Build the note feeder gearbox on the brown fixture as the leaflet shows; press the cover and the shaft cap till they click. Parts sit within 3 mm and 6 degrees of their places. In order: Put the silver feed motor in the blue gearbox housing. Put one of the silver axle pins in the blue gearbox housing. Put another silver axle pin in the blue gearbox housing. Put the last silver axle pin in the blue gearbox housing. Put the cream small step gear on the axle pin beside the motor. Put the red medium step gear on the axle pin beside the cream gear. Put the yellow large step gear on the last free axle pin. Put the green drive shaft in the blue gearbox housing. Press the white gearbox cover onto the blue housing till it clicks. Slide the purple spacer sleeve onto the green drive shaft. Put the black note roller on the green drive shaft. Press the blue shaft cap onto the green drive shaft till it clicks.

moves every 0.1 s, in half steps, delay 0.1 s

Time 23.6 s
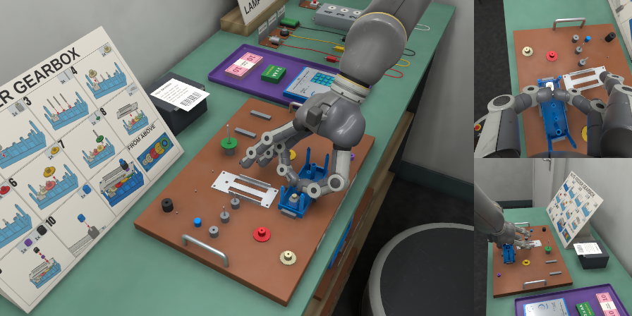C544 R522638377455581462428492569000t500487657i530595676m500509660r470595676e613510436

R501506502
hold
R500500500
hold
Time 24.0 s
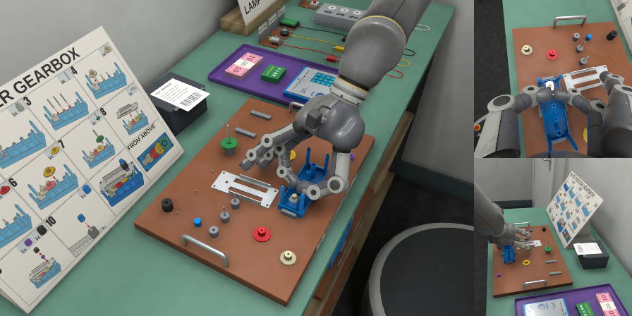C544 R522639377455581462428493569000t500487657i530595676m500509660r470595676e612511437

hold
Rt500502499m500496498
Rt500501500m500499500
Rt500499500m500501500
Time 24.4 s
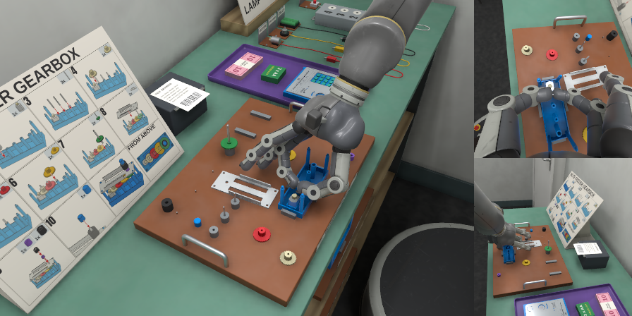C544 R522639377455581462428493569000t500487657i530595676m500509660r470595676e612511437

Rt500498500m500502500
Rt500496500m500503500
Rt500495500m500504500
Rt500495500i500514493m500506500r500515492
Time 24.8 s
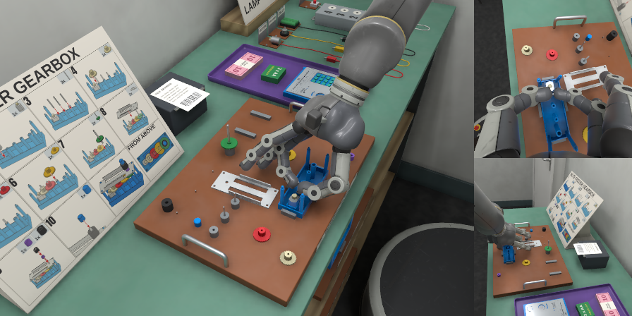C544 R522639377455581462428493569004t500485658i530595676m500512660r470595677e612511437

Rt500497500i500520489r500519489
Ri500517490m500503500r500519489
Ri500515490r500516489
R500498500i500512491r500512491
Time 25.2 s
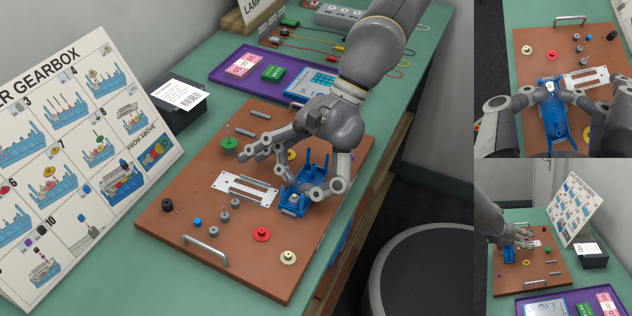C544 R522639377455581462428493569012t500481658i530612666m500517660r470614666e612511437

R500482500r500508493
R498464499i500506495
R491454496500502500500r500503497
R477452492500504500500r500504496
